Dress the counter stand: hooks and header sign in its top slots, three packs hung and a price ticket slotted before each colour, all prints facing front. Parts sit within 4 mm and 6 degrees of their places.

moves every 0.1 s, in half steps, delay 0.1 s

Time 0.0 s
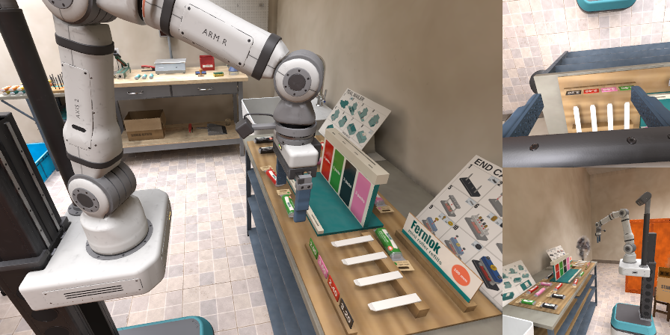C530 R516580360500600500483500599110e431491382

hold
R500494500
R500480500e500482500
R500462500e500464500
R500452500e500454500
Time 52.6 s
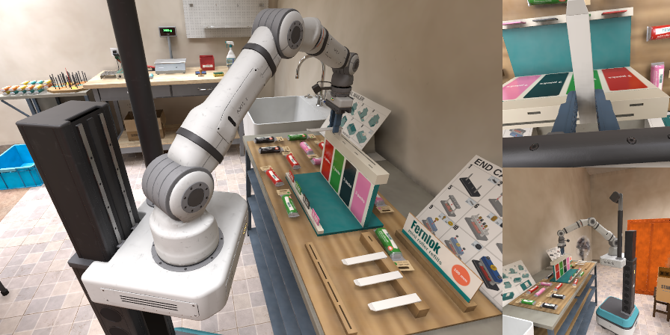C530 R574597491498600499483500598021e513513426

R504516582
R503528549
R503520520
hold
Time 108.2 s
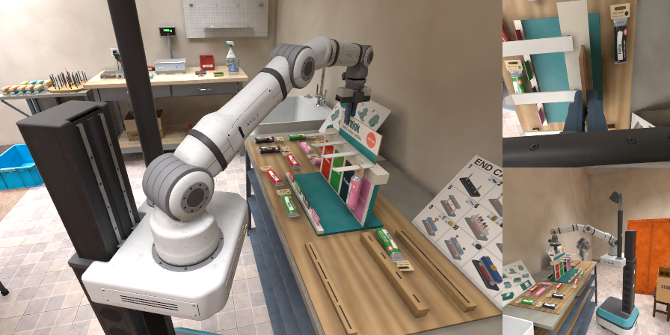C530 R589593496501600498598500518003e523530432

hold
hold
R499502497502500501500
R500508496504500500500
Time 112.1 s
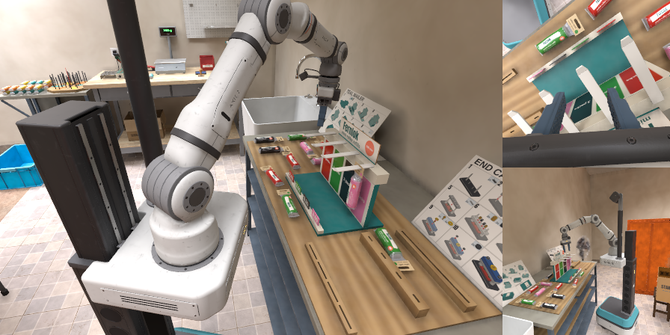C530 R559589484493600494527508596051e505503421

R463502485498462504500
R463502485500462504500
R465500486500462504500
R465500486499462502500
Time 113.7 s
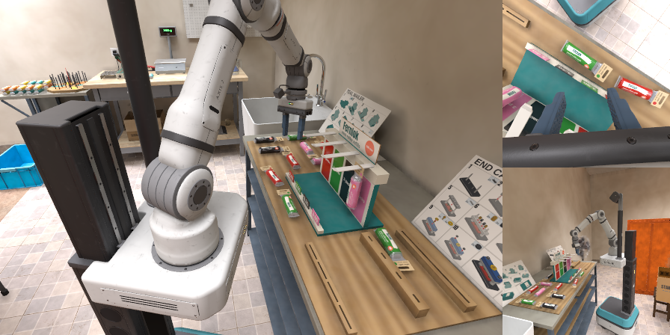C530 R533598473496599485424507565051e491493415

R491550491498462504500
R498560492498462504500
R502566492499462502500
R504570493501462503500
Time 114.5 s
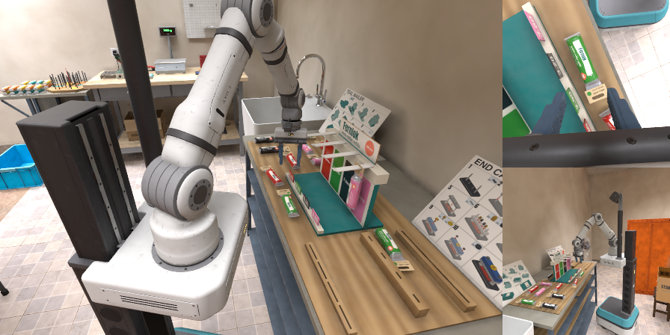C530 R533625470500598482401503514051e496500424

R506574494501462503500
R506574494501464503500
R503568495499474502500
R502554496499484502500
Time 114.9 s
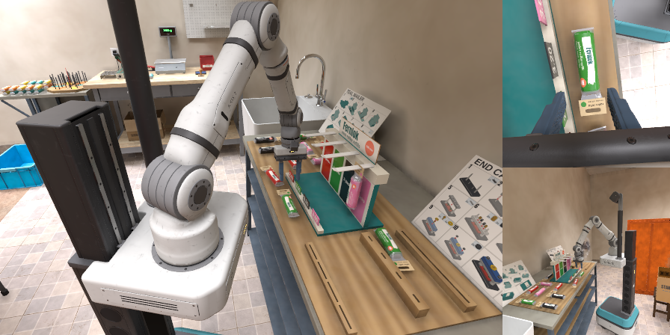C530 R534641469503598483401500487051e500508430

R500530500500492500500
R500510500
hold
hold
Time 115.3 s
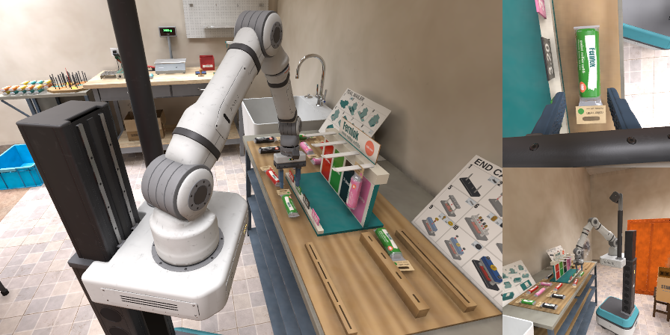C530 R534646468503598483402500482051e502512433

R498520495500502500500
R498544487500504500500
R498564483500506500500
R500570484500504500496
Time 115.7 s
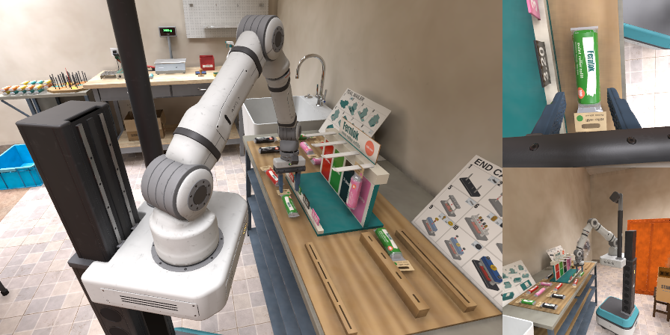C530 R533652467503598483401500484051e503514435

R499562488
R500548491
R500528496500500500496
R499512497
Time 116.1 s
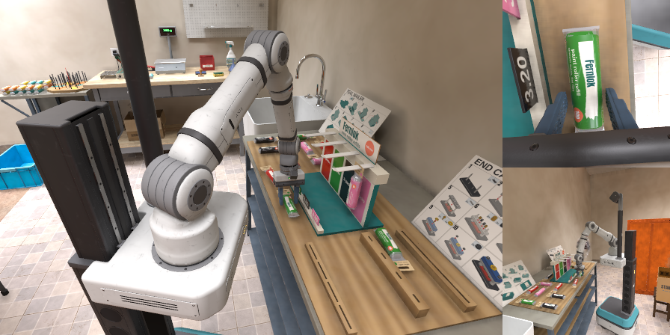C530 R533664464503598482401500485044e507523439

R500502500502500501496
hold
R500500500500500500496
hold
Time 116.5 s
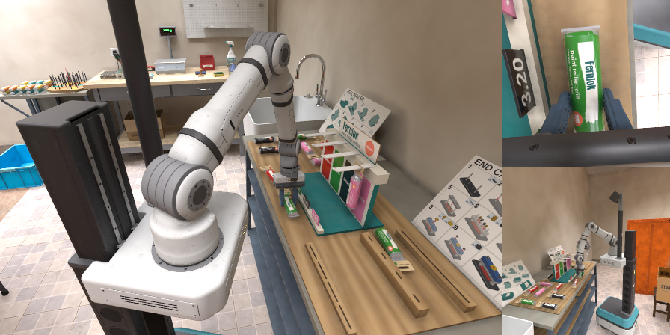C530 R533665464502599483401500485038e508524440

R498500499500500500496
hold
R500500500500500500496
hold
R500496500
R500476500
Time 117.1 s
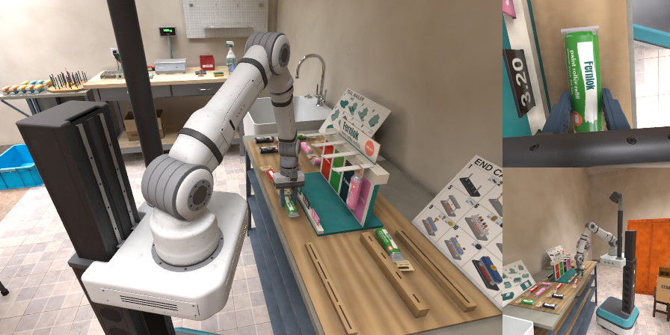C530 R533665464503599483401500485036e508524440

R500450500503502499500
R495430504510510499500
R490422506517516498500
R489432508522522498500
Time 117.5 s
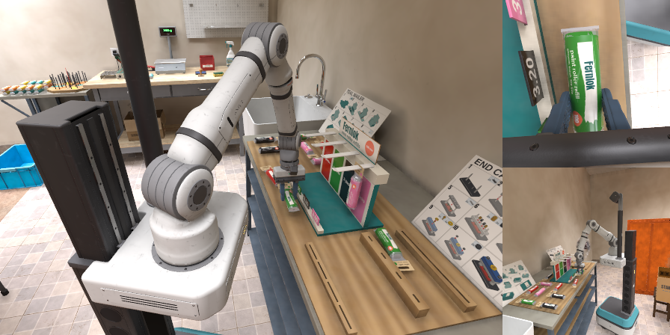C530 R533656464503599486401501488036e505516435

R486448509524524497500
R487464511527526496500
R489470512528528495500
R492474511527528492500
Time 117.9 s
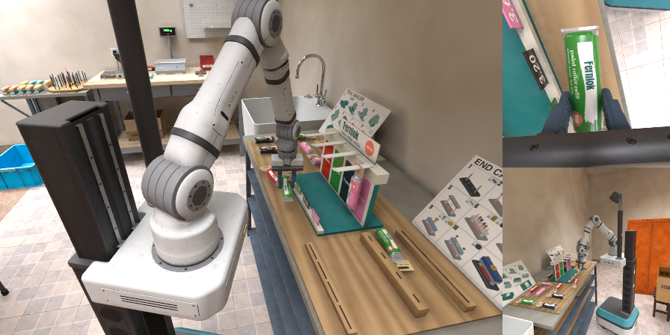C530 R530645467504600503400504506036e501505427

R494476511527528492500
R496480512526528494500
R500482513525528491500
R502484513524528490500
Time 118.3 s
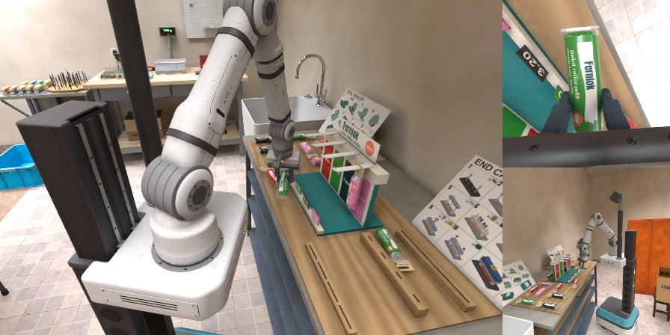C530 R529640469512597521404506527036e497500422

R504484514524528490500
R507486513525528488500
R509486514524528486500
R511486513522530485500
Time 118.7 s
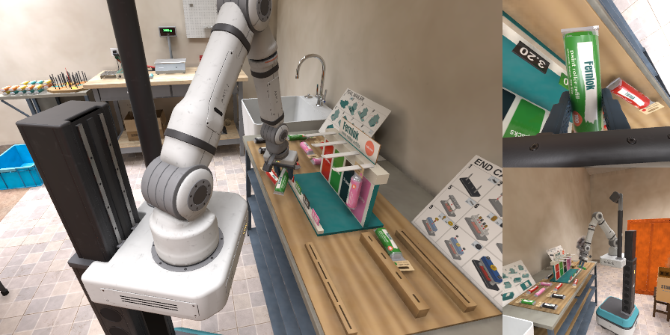C530 R530636472525591533412507548036e494498421

R512488511522530485500
R515490510520528484500
R517492511519526481500
R518492512520526479500
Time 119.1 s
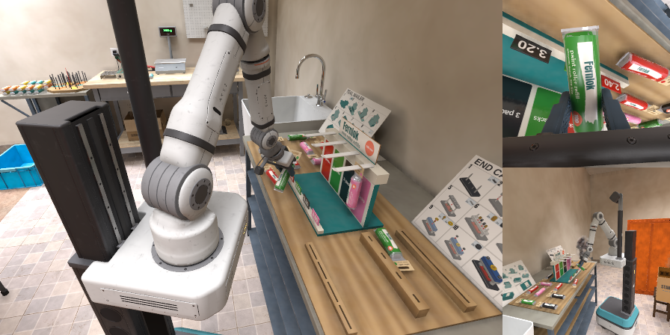C530 R533634474543581540426507567036e491498424

R518492512519528478500
R519492510519528478500
R519492510518526475500
R519492510516524475500
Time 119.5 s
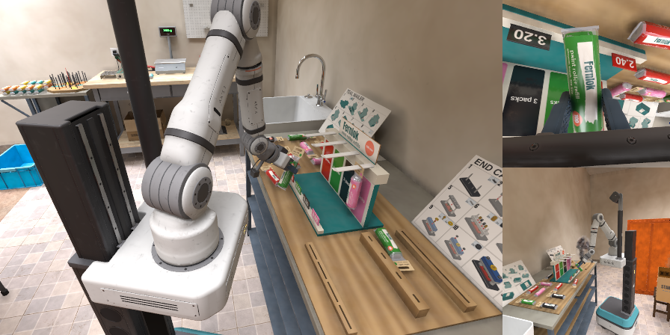C530 R537632477563567539442507581036e489503431

R519492510516524475500
R518492509517524473500
R519492508517522473500
R519492508515522472500
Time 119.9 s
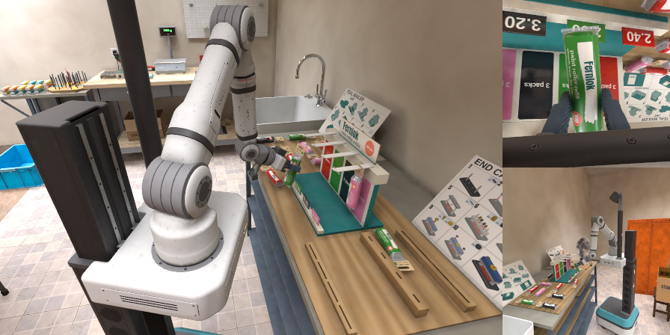C530 R541631479580549533458506591036e486511440

R520492509515522472500
R523492508514520474500
R527494508513518475500
R535496507510514481500
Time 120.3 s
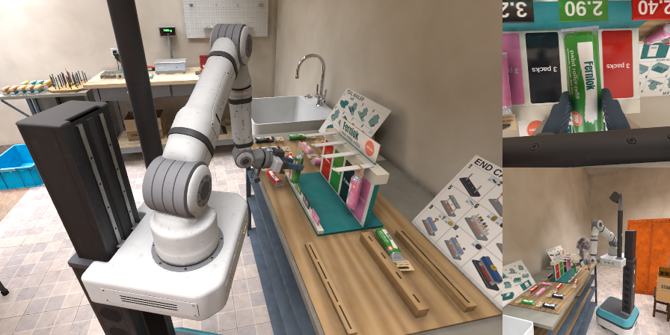C530 R545629480593529524474503597036e485521448

R537500506507510488500
R525500504504506493500
hold
hold
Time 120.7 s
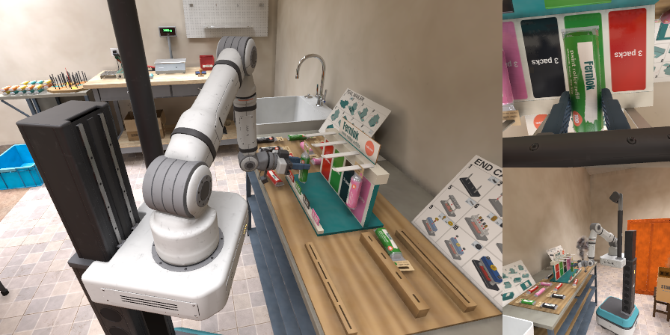C530 R552629482597518518482500598036e488527452

hold
R508498502
R516498504499498502500
R522500505
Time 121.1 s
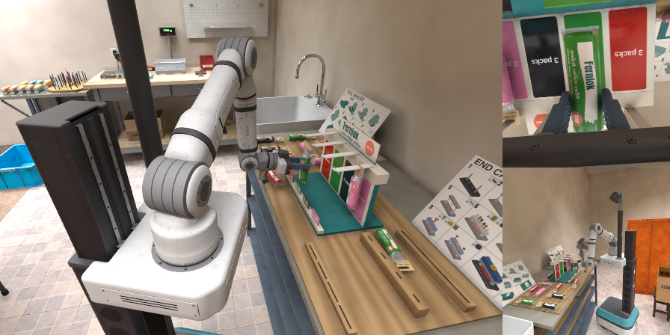C530 R552629482597517517482500598036e488527452

R522500505
R520504504
R518506505
R516506504
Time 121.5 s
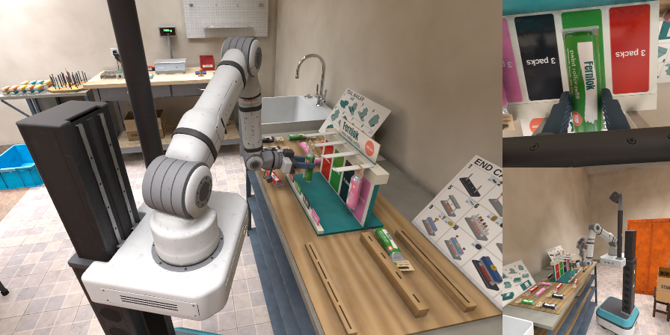C530 R557629483597518518482500598036e491528451

R519504503
R525502504
R536500506
R547498509
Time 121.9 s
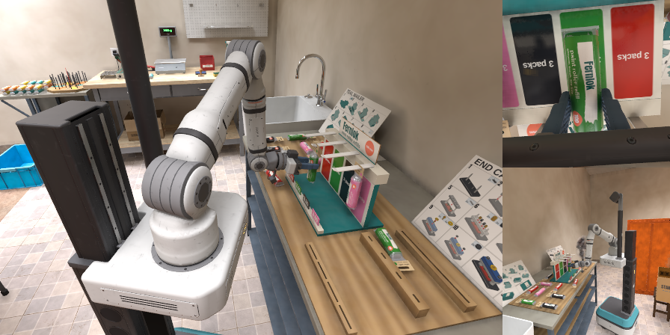C530 R561630484597518518482500598036e494529450

R556498510
R558498511
R553498511
R541498508
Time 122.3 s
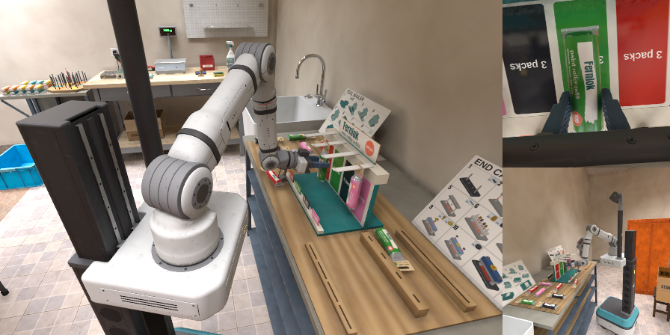C530 R572630486597518518482500598036e501531448

R528500506
R514500503
R506502501
hold
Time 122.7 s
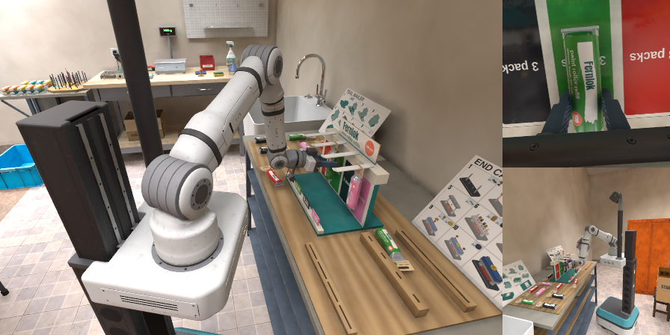C530 R579630487597518518482500598036e505532447

hold
hold
R498498499500500500518
hold
R500500500
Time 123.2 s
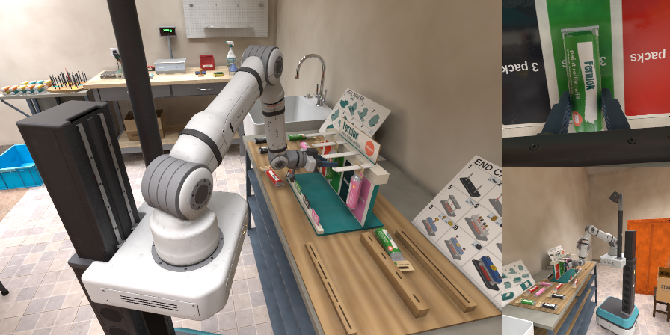C530 R579630487597518518481500598036e505532447

hold
hold
hold
hold
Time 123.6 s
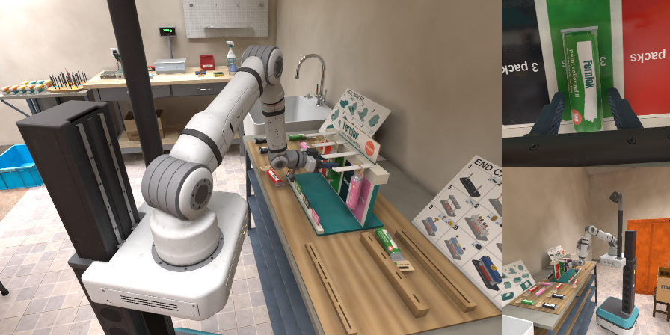C530 R579630487597518518481500598054e505532447

hold
hold
hold
hold
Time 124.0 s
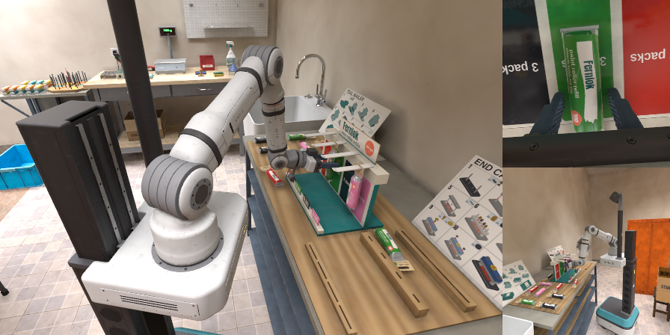C530 R579630487597518518481500598054e505532447

hold
R475498496
R447498489
R417496485
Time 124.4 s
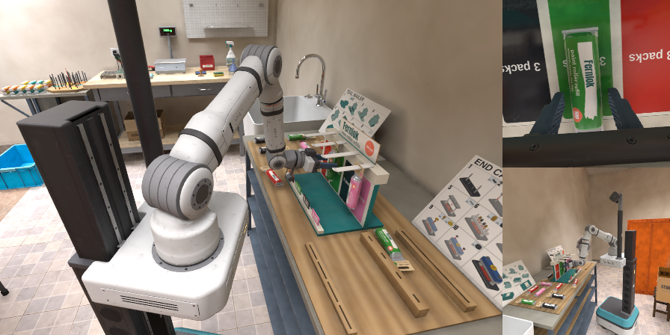C530 R576630486597518518481500598054e504532447

R400494483500500500497
R398498486499496506500
R405502494497490514500
R431506506492484523500
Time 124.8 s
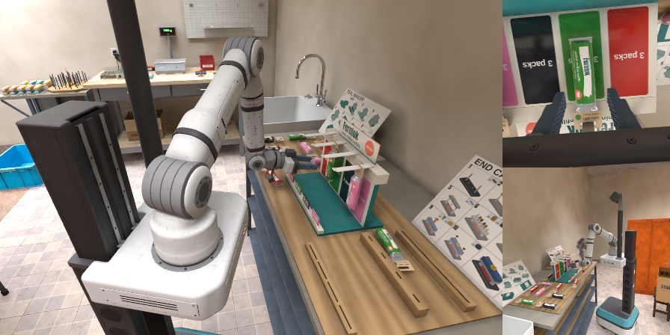C530 R555629484596521521479500598051e492527450

R455510517489480528500
R471512525490478531500
R477512526490476531500
R480512528488476530500
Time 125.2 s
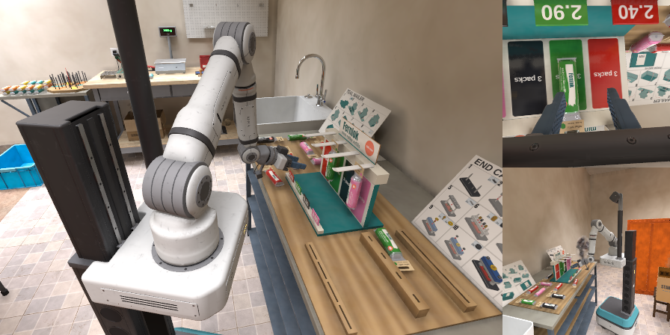C530 R546631488585541532465501594051e487518446

R481512526487474529500
R479510527488474527500
R477510526486474526500
R479510527486472526500
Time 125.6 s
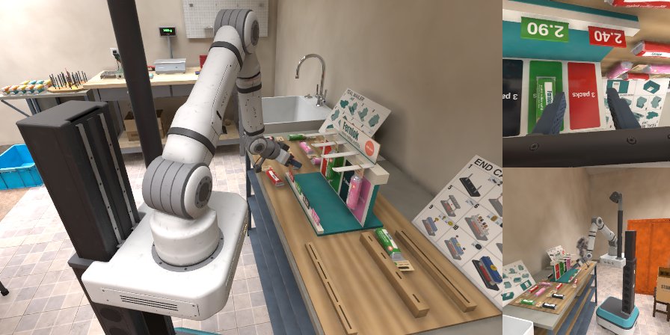C530 R541634493568560541448500585051e489511440

R480510525485472524500
R478510524484470521500
R478508524484470521500
R478506524482470520500
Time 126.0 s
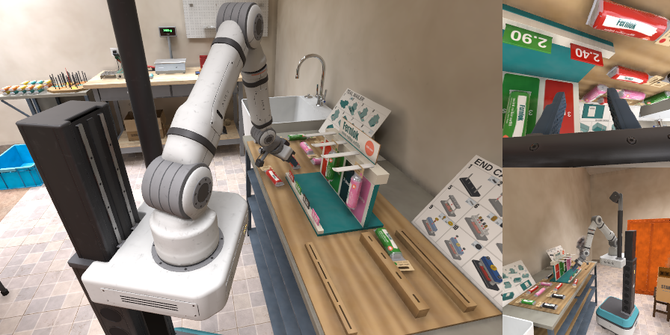C530 R537636499547575546431499573051e491508435

R479508523482470517500
R479508523483468516500
R479508523481468515500
R480506521480468512500
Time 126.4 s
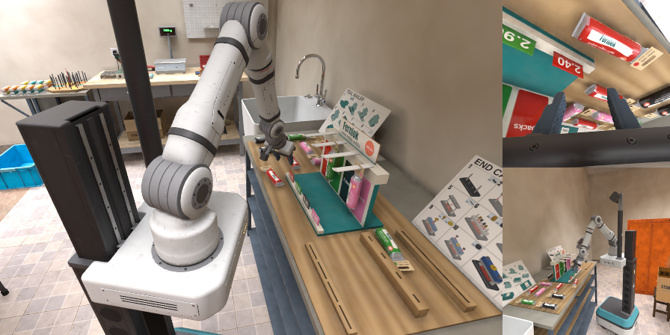C530 R532638504527586544417498556051e493508434

R480506521480468512500
R481506519479468509500
R481506519477468508500
R482506517478468507500
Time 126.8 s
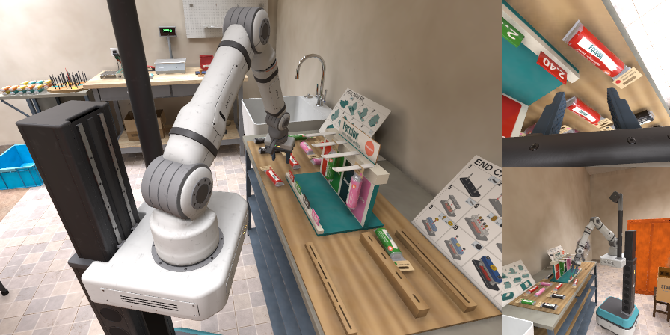C530 R528639508511593534406498535051e495510436

R483506518478468504500
R484506517478468504500
R484504517476468503500
R485504515477470501500
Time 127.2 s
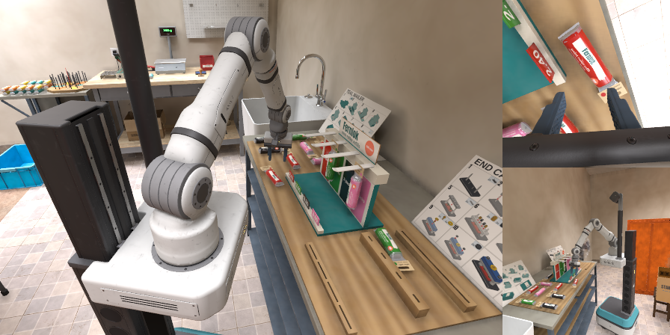C530 R525640511501598520401499512051e495515440

R485504515476470498500
R486506513474470497500
R488506514474470497500
R491510513475474496500
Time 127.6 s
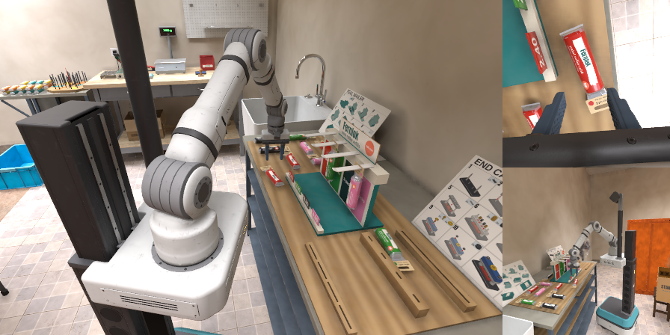C530 R522641514500600501401500490051e494522446

R491512513476476494500
R492518511480480496500
R493520508486486497500
R496514503492492498500
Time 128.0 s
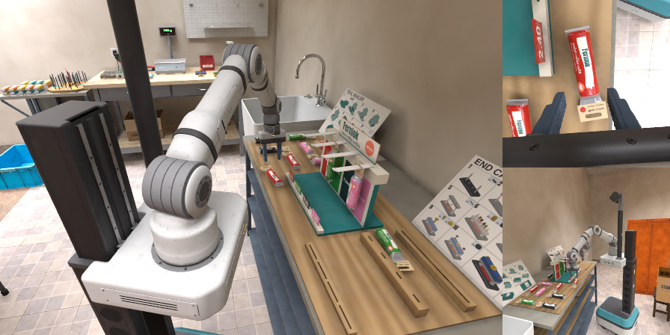C530 R520645517504599485403500474051e491532453

hold
R500500500
hold
R500504500
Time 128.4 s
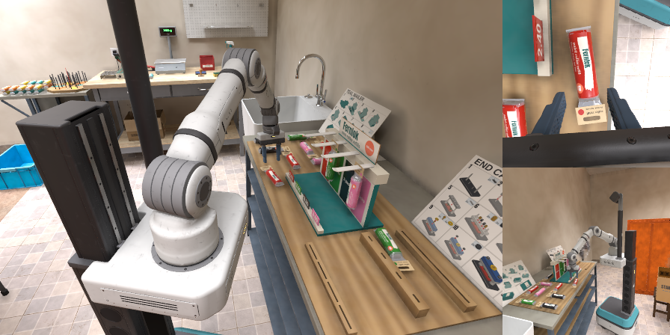C530 R520646517505598483404500471051e491535455

R500522496500496500500
R503544490500492500500
R505564487500492500500
R507570488502494501496
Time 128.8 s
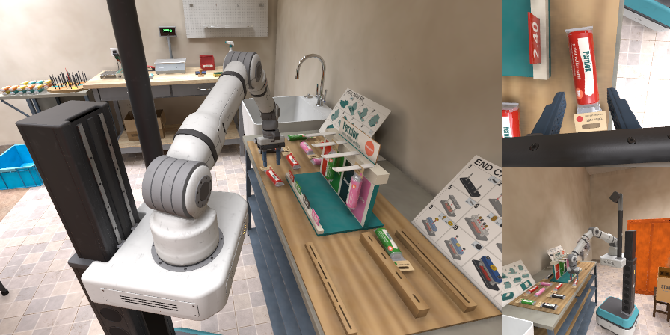C530 R520652516505598483405500468051e491537456

R506564489
R505550491501498498496
R501530494501498498496
R499512497500500500496
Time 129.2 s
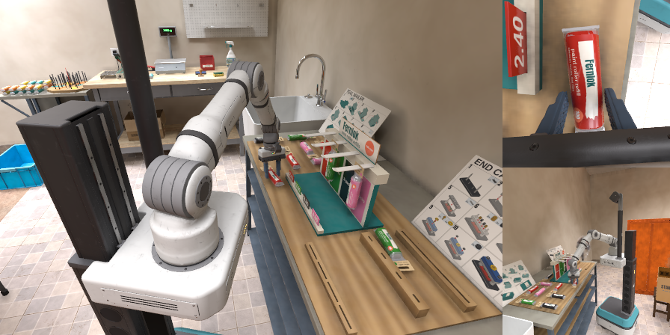C530 R521665514506598484406500466043e493544458

R501502498500500500496
R503500499500500500496
R500500500500500500496
R500500500500500500496
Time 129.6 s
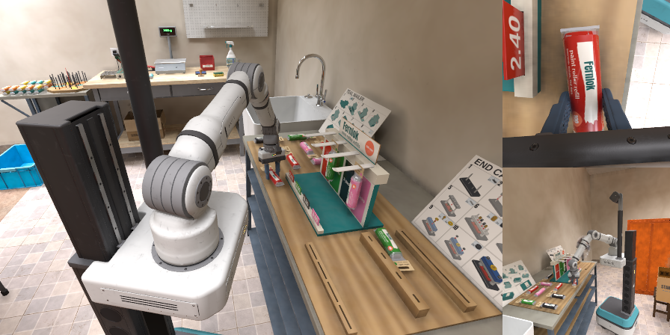C530 R521665513506599484406500466037e493545458

hold
R500498500500500500496
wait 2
R498476499500502500506
R498450499504504502500
R496432498512510504500
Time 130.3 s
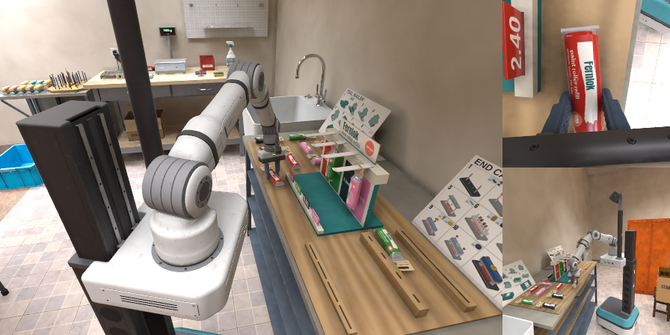C530 R521664513506599484406500466036e493543458

R496430498520516506500
R496442498524522506500
R496454498527524505500
R496466498527526505500
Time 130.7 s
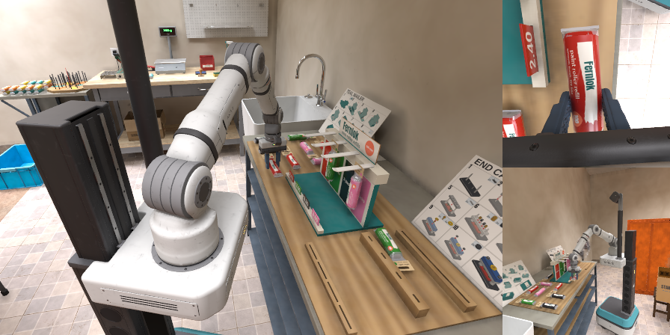C530 R521650513502600496403501476036e493529451

R496470498526526503500
R495474497526528503500
R496476498527528501500
R499478497528528499500
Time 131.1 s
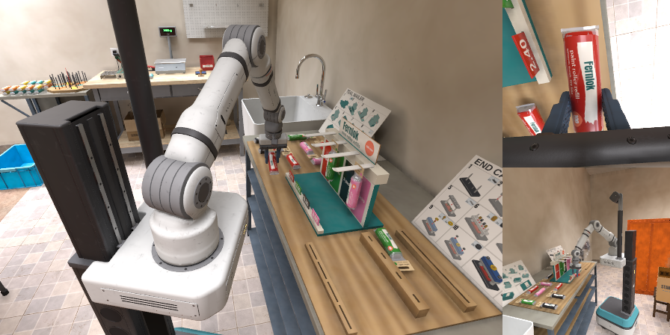C530 R520644513500599515400501496036e493519444

R502478496526530498500
R503478495524530497500
R505480496525530495500
R506480497523530494500
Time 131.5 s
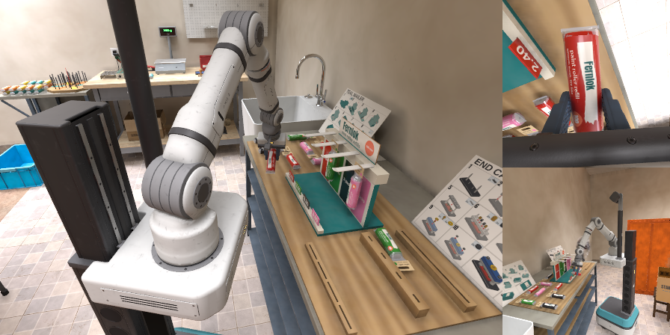C530 R520639512507594533402501518036e491511439

R507482495523530492500
R510484494523530492500
R512484495522532489500
R514484494521532486500
